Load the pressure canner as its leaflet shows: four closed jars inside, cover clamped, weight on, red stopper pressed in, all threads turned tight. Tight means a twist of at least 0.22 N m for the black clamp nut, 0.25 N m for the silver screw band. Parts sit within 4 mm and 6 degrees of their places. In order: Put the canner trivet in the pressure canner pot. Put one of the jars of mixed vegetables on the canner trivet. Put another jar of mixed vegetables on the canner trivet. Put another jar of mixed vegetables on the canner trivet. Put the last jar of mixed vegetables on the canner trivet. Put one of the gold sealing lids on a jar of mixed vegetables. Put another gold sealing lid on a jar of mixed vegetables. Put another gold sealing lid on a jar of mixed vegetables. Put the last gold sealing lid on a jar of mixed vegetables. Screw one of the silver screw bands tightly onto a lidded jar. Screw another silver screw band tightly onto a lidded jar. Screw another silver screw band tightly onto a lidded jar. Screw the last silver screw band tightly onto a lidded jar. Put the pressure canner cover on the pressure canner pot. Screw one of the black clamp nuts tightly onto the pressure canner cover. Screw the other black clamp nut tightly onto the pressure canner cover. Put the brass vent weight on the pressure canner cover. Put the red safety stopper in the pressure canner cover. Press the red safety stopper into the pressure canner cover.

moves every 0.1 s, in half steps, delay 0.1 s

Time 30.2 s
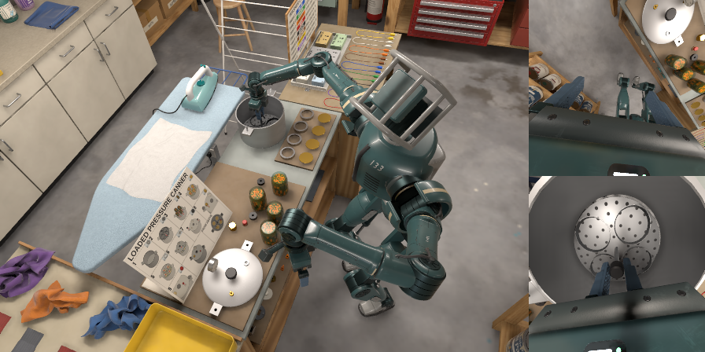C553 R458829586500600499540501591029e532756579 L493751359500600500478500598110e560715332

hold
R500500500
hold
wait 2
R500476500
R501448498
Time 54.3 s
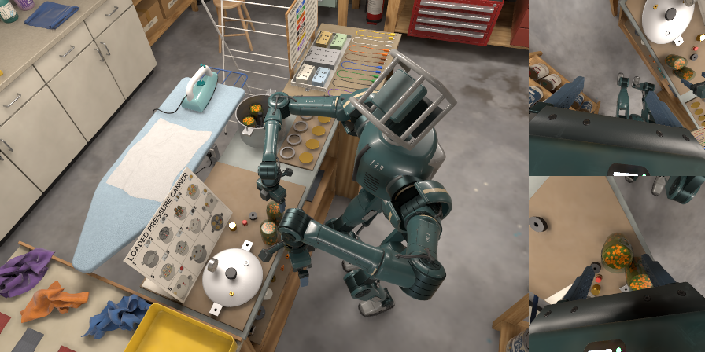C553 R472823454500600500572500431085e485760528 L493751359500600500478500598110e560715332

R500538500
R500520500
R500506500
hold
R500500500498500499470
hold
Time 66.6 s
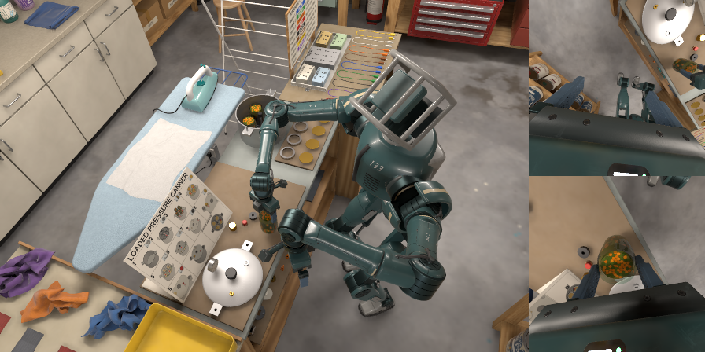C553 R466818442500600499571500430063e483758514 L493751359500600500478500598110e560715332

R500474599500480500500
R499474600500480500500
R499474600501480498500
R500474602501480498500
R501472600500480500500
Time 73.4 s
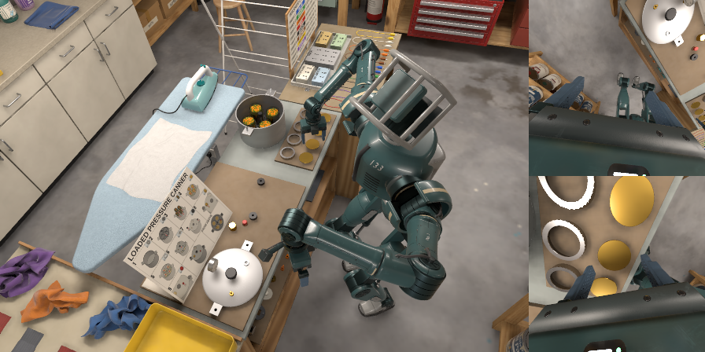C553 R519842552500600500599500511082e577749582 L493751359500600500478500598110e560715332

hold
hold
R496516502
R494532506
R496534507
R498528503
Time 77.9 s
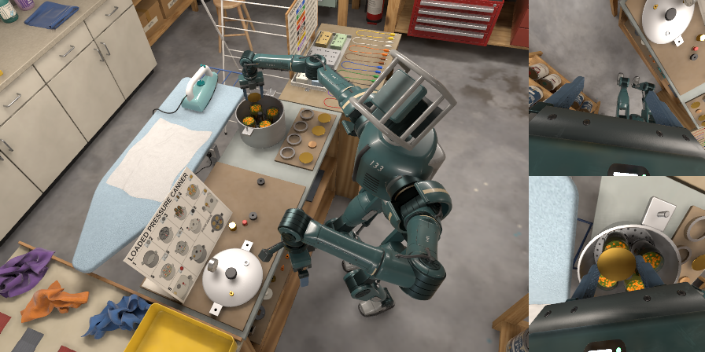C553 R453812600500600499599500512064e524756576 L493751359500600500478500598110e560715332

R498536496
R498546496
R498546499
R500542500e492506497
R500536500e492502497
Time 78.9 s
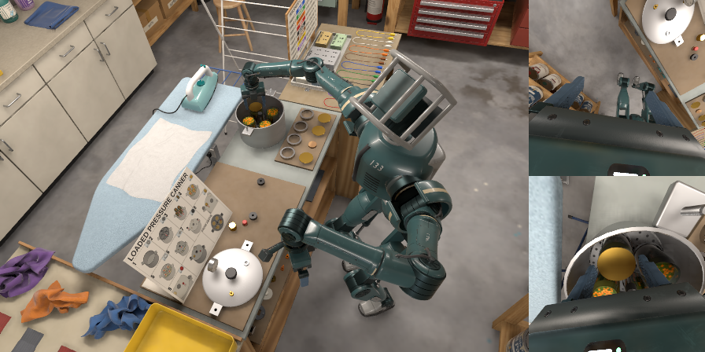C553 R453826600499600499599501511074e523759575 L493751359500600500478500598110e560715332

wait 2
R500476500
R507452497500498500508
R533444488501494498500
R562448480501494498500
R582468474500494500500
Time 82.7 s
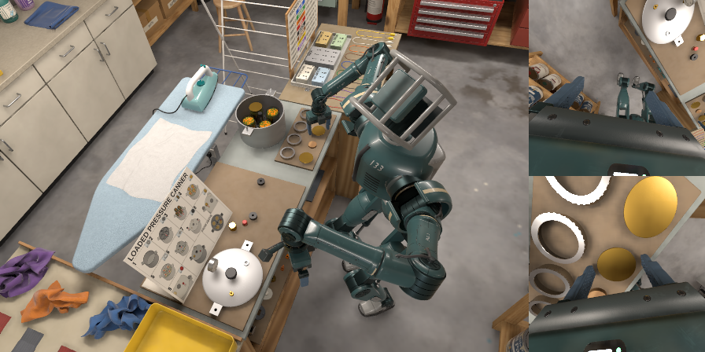C553 R527850575500600500596500529082e589751579 L493751359500600500478500598110e560715332

hold
hold
hold
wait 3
R500476500500506500500e516498493
R499448502500514500500e529490487
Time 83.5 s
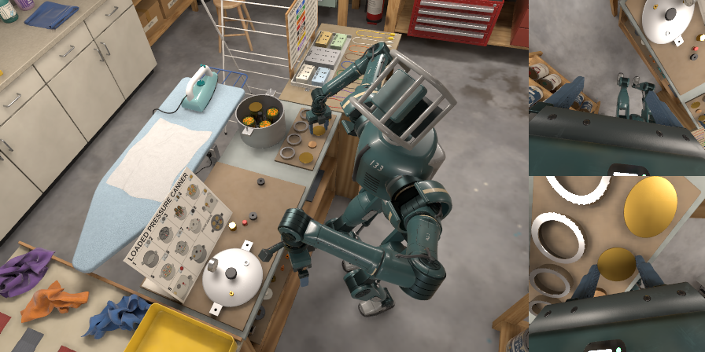C553 R527850575500600500596500529065e589751579 L493751359500600500478500598110e560715332

R497422501500520500500e534484483
R492406502500524500500e529486483
R475404503500528500500e511490493
R453412504498530499500e478496510
R429432505499530497500e448502527
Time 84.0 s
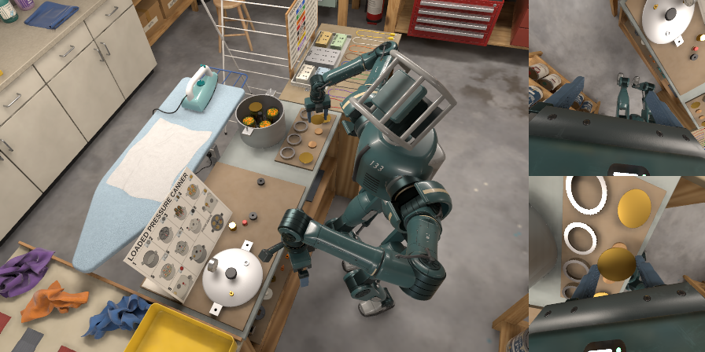C553 R525829575499600500600501509065e596748575 L493751359500600500478500598110e560715332

R411454506501530498500e425510533
R400470506502528501500
R397478507500526500500
R396480508500524500500
R397482507502524501500
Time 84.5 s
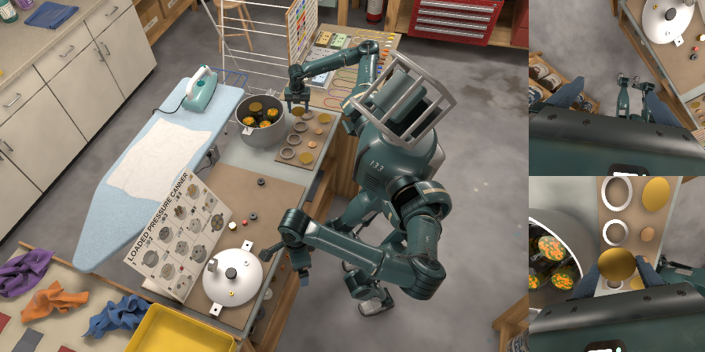C553 R501816576500600499598499482065e575750583 L493751359500600500478500598110e560715332

R397482507502526501500
R397482507502526501500
R396482508502524501500
R399482508502524501500
R399480508501524503500
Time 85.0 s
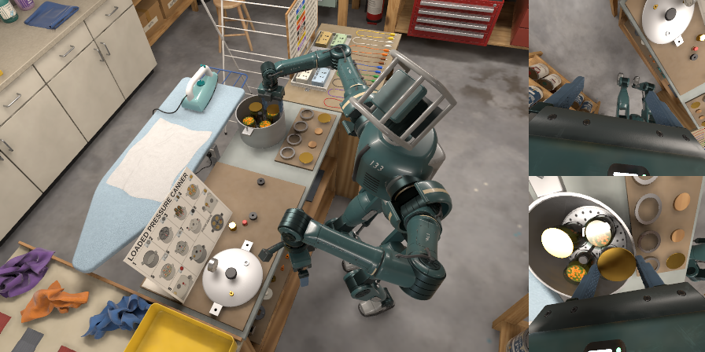C553 R472811578501600499592499460065e548753583 L493751359500600500478500598110e560715332

R397482507501524503500
R404490506502524501500e406502462 Le500498500
R416502507502520501500
R445514506502512501500
R478528505
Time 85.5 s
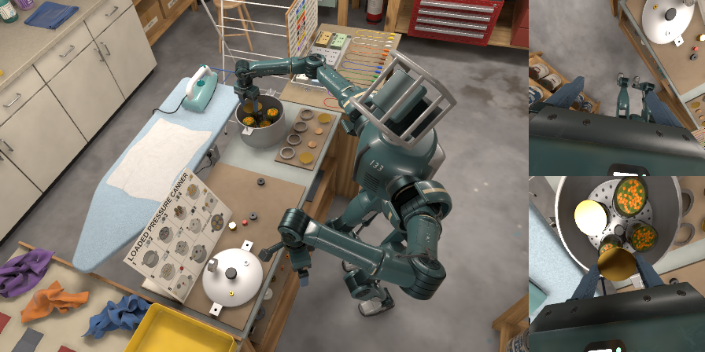C553 R446808579500600499580499440065e522755574 L493751359500600500478500598110e561715332

R495520504502502501500
hold
hold
hold
hold
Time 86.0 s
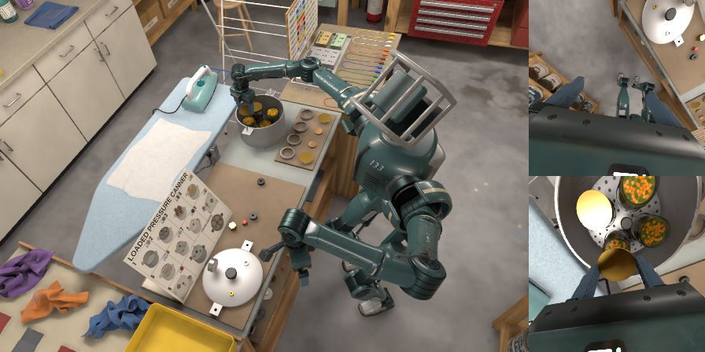C553 R443811579500600500579500438065e519756573 L493751359500600500478500598110e561715332

R501520503
R502538504
R503548502
R502548501
R500542500
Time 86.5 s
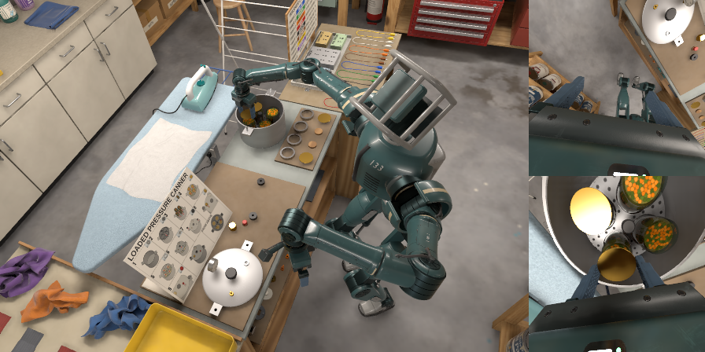C553 R444820580500600500579500438065e519757573 L493751359500600500478500598110e561715332

R498534499
R500522500
R500510500500500500510
hold
hold
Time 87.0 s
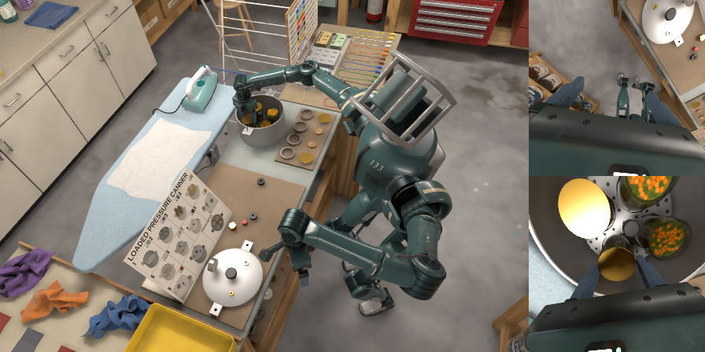C553 R444826580500600499579500438071e518759572 L493751359500600500478500598110e561715332

hold
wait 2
R500474500500486500500
R505444496500470500508
R524426484500452500500
R544428466500438500500
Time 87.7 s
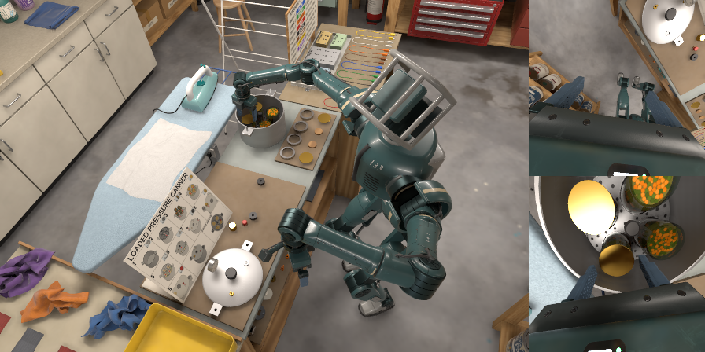C553 R444822580500600499583500444075e519758573 L493751359500600500478500598110e560715332

R567458452500436500500
R582492440498440499500
R588516435498446499500
R588524435498450499500
R591528434498450499500
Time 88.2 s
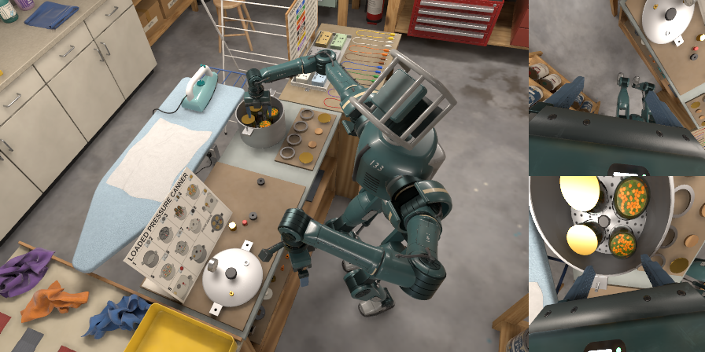C553 R462812567499600500600501500083e537754581 L493751359500600500478500598110e560715332

R588530435498450499500
R588530435498452499500e552496511
R588528435498452499500
R588528435498452499500
R588530435498452499500
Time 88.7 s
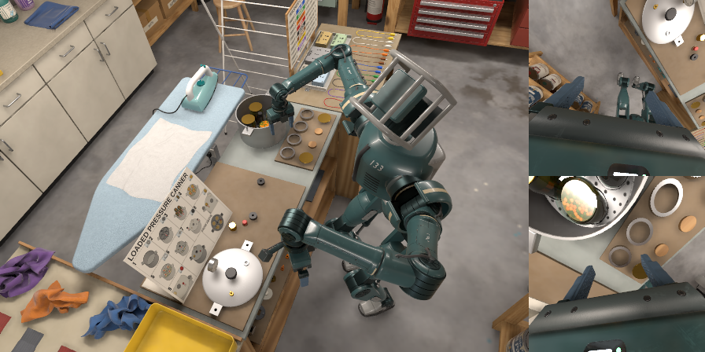C553 R486819549499600500589501545083e553752584 L493751359500600500478500598110e560715332

R583538439498454499500
R575548443498458499500
R557566458498468499500
R536578473498480499500
R517566487
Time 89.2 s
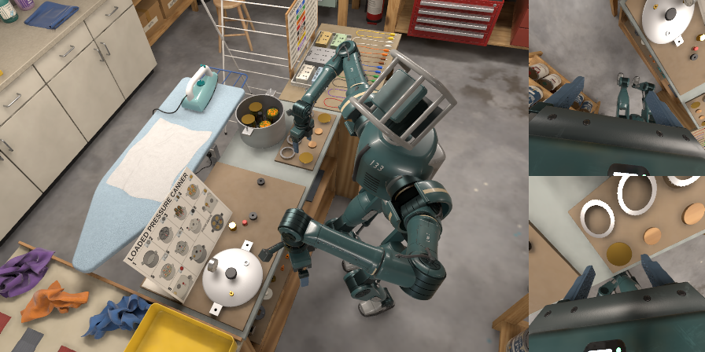C553 R507832534499600499564501576083e557750584 L493751359500600500478500598110e561715332

R505546496500498500500
R500524500
hold
hold
hold
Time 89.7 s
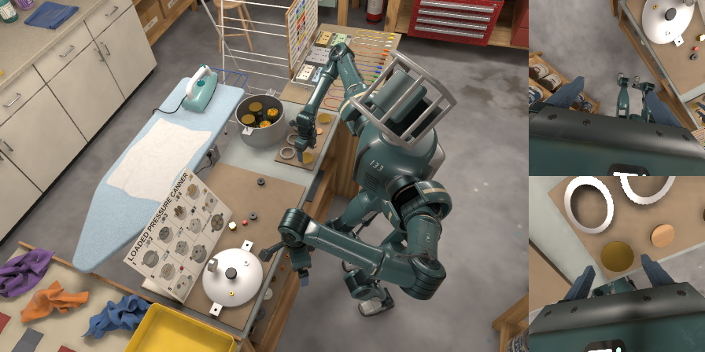C553 R509843533500600499561501579083e552751584 L493751359500600500478500598110e561715332

hold
R499516502
R500532504
R500536504
R500528500
R500514500
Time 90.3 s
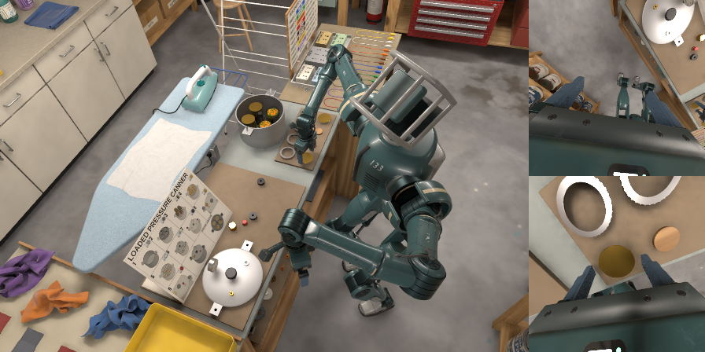C553 R509848533500600499561501579083e549752584 L493751359500600500478500598110e561715332

R500504500
hold
R500500500500500500478
hold
hold
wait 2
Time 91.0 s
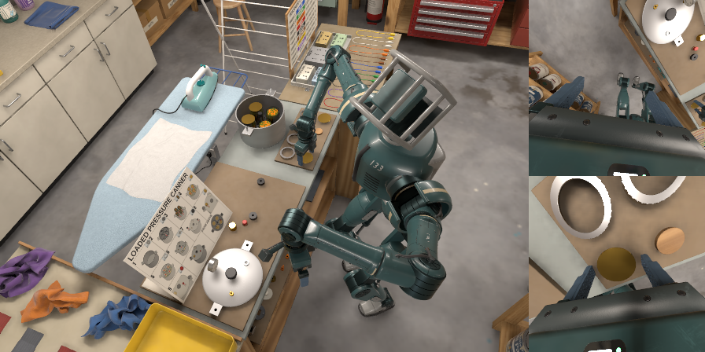C553 R509850533500600499561501579080e548753583 L493751359500600500478500598110e561715332

hold
hold
hold
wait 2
R500472500500514500500
R499442502500528500500e539490505
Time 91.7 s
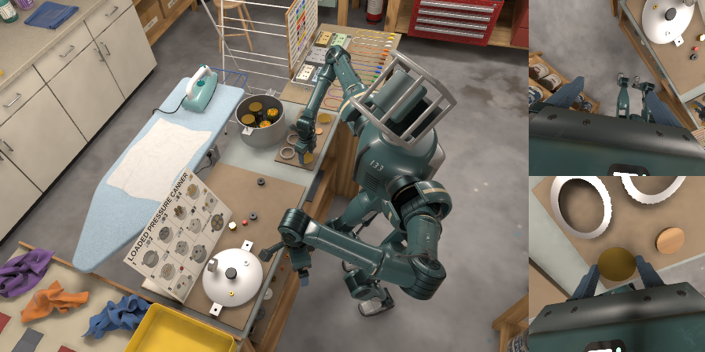C553 R509849533500600499562501578065e548753583 L493751359500600500478500598110e561715332

R495418508500542500500e556488504
R489406517501554498500e559492504
R478408538499562497500e555494499
R466420559498564499500
R455440576500562500500
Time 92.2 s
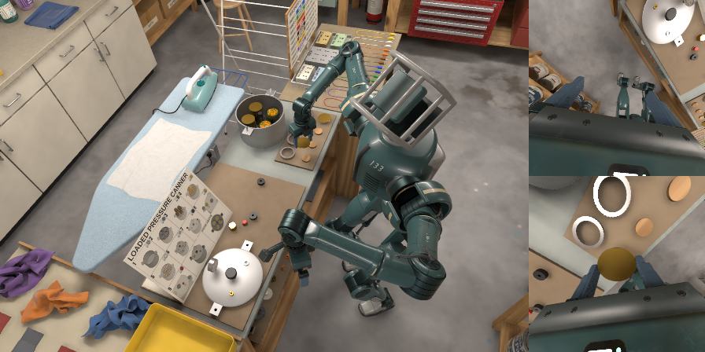C553 R505826539500600499591501541065e561750584 L493751359500600500478500598110e560715332

R447458585501558498500
R446468591501556498500
R445470593502554501500
R446470591502552501500e480510502
R444470590503552499500
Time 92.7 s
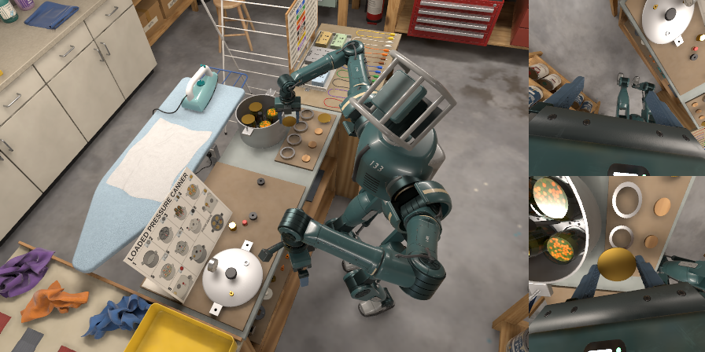C553 R491815563500600499599500489065e564750584 L493751359500600500478500598110e560715332

R445472593503554499500
R446474591502554501500
R449478586502550501500
R454490577502544501500
R468512551503530499500
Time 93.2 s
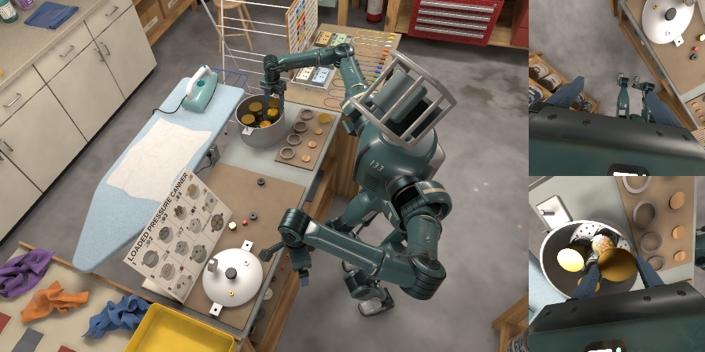C553 R476808586500600498582499443065e554752584 L493751359500600500478500598110e561715332

R485526524503514499500
R496520507
R499508502
hold
hold
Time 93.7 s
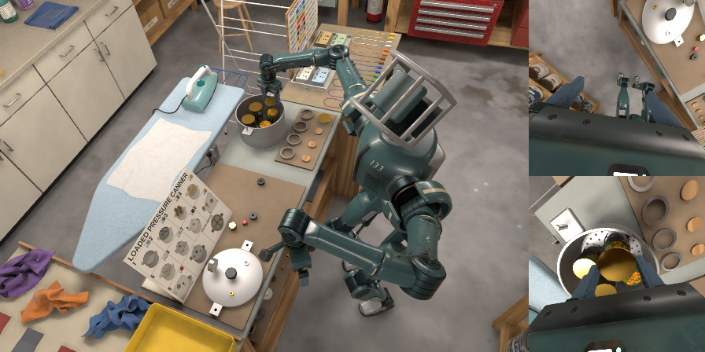C553 R473812591500600500576500435065e549752584 L493751359500600500478500598110e561715332

hold
R498518499
R498536499
R498546499
R498548499499500502500
R500544500
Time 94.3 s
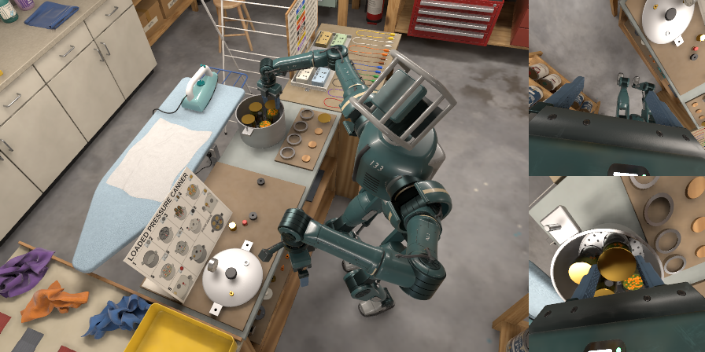C553 R473818591500600500576500435065e547753583 L493751359500600500478500598110e560715332

R500534500
R500520500
R500510500500500500510
R500504500
hold
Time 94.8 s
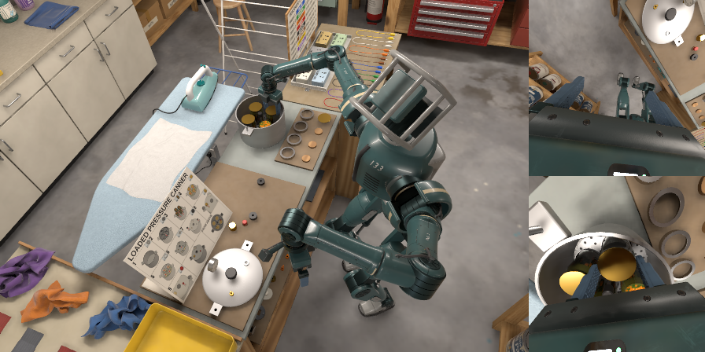C553 R473826591499600499576500435067e546753583 L493751359500600500478500598110e560715332

hold
hold
hold
R500474500500502500500
R502444501500506500508
R511422502500510500500
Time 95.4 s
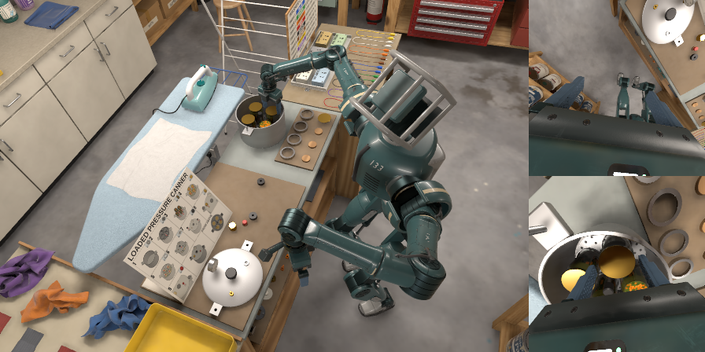C553 R473822591499600499575500434075e547753583 L493751359500600500478500598110e561715332

R527420502500512500500e535498505
R559460504500512500500e560496506
R587508505500512500500e585492503
R598534505498512499500e588490498
R601542504498512499500e590490492
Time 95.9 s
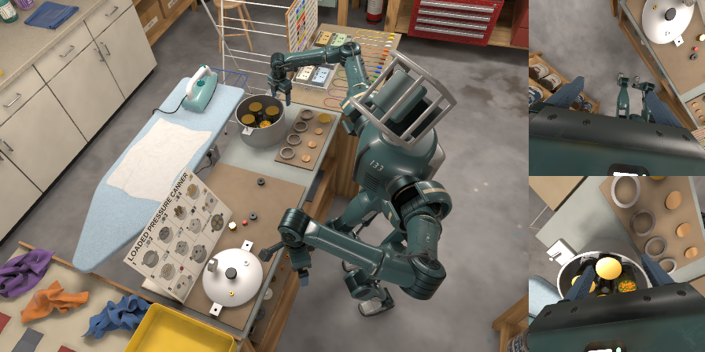C553 R487813592499600500567500426083e560751584 L493751359500600500478500598110e560715332

R598544505498512499500e586490487
R598544505500510500500e582492482
R598542505500510500500
R598542505500510500500
R597542506498510499500
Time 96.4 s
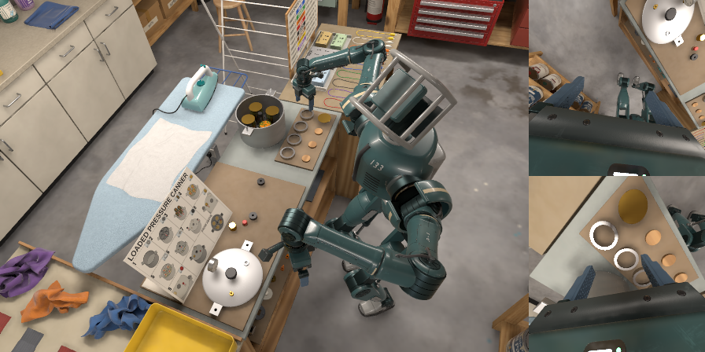C553 R515824594499600500559500419083e584748580 L493751359500600500478500598110e561715332

R596544505498510499500e567496469
R581552503500510500500e552508473
R560560502500508500500e531512484
R532554501e509510496
R511542502e495512504
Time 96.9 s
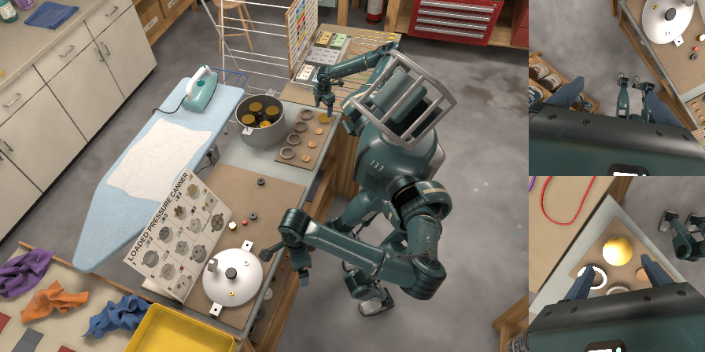C553 R536839595499600499552500415083e599748574 L493751359500600500478500598110e561715332

R500522500
R500506500
hold
hold
hold
R500516500
